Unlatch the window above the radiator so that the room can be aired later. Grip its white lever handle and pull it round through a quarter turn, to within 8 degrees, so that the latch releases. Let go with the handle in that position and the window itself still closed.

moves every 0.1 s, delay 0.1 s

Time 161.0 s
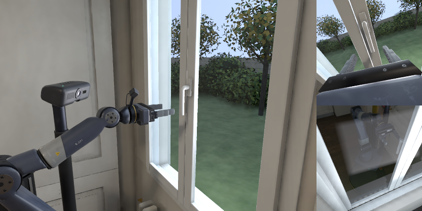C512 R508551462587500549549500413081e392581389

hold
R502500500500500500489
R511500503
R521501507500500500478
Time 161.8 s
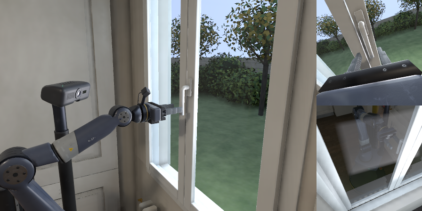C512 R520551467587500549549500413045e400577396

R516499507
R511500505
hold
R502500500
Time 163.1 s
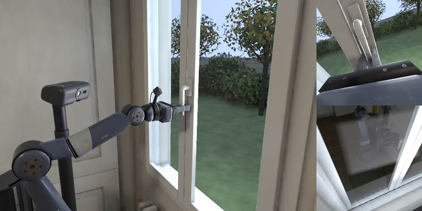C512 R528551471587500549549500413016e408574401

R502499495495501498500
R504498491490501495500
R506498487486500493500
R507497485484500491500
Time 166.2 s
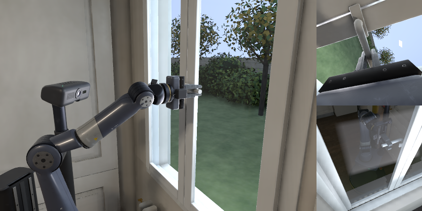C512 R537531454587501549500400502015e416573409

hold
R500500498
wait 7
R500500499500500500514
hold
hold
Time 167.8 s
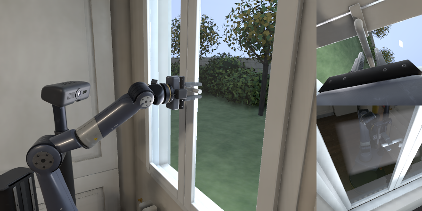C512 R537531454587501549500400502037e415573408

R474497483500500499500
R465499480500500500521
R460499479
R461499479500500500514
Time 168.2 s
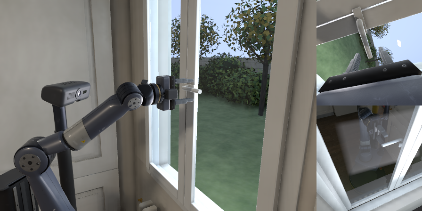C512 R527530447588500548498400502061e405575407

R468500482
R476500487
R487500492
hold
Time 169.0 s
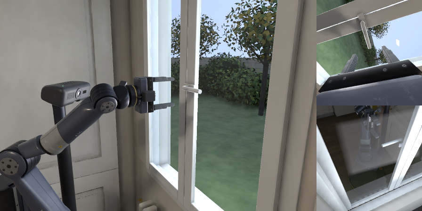C512 R512530439588500548498400502075e392578410

hold
hold
hold
hold
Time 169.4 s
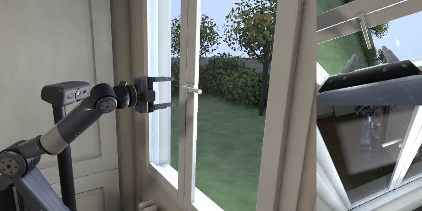C512 R512530439588500548498400502075e392578410

hold
hold
hold
hold
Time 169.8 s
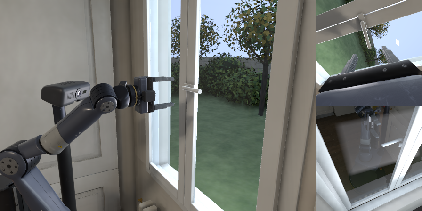C512 R512530439588500548498400502075e392578410

done
